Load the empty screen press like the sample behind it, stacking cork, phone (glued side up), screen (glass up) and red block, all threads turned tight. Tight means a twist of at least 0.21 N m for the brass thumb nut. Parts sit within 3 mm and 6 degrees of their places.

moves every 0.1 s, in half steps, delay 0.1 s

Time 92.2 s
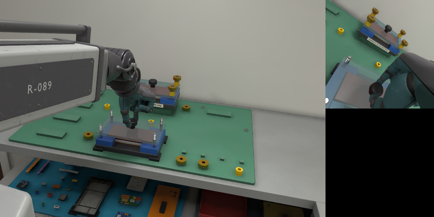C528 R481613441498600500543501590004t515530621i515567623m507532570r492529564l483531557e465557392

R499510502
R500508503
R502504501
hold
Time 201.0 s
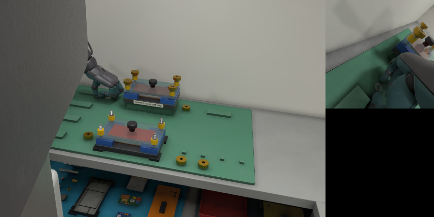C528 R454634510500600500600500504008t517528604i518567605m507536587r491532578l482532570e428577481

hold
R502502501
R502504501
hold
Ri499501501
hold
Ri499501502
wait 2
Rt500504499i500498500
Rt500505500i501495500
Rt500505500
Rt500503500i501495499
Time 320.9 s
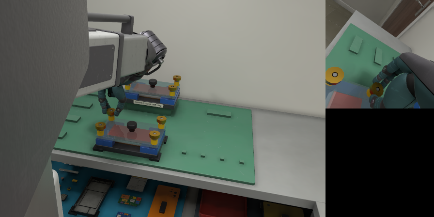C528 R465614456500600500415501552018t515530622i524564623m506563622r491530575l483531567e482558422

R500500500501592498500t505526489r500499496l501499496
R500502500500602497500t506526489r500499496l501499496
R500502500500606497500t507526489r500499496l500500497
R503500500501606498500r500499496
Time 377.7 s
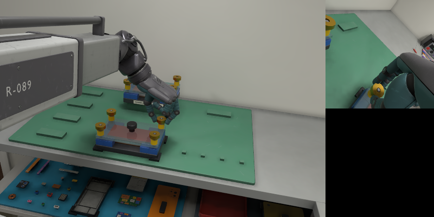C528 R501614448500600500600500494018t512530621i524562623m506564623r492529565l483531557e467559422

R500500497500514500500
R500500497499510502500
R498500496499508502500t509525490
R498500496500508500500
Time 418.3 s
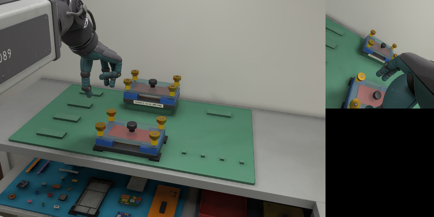C528 R460587437500600500550500586060t515510622i524585623m507585623r491532578l482532570e446536388

Rl500501501
hold
hold
hold
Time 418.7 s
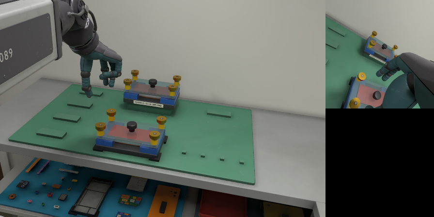C528 R460587437500600500549500587060t515510622i524585623m507585623r492532578l482532570e447536386

hold
hold
hold
hold
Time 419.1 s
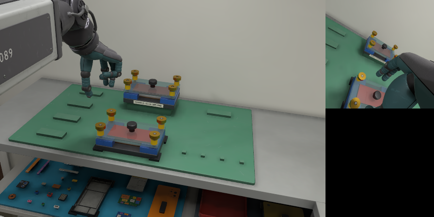C528 R460587437500600500549500587060t515510622i524585623m507585623r492532578l482532571e447536386

done
